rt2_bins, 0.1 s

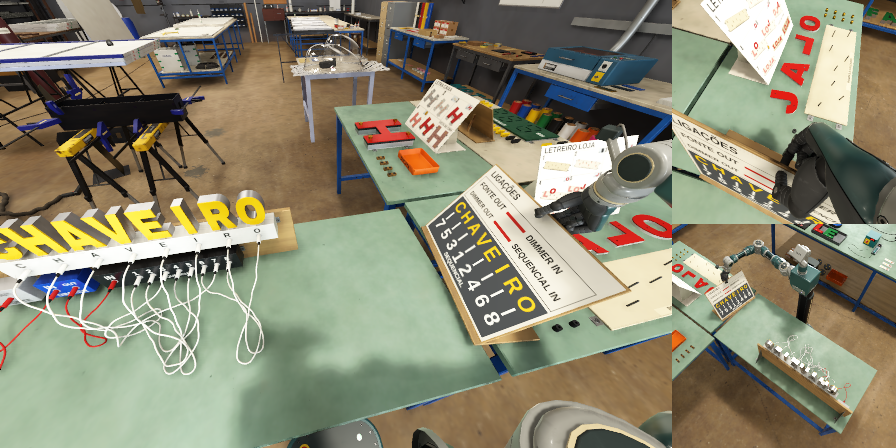R 417 -589 277, 40 41 -82, -7 -87 -48, 0, tips 17 32 109, 20 47 106, 7 45 64, -10 45 61, -22 41 52. Base. Head -11 46. Camera 129 -24 667, 68 -13 -72, -20 -98 -1

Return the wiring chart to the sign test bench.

0 129 138 133 120 130 128 255 128 128 128 128 128 128 128 128 128 128 128 128 128 128 128 128 128 128 128 128
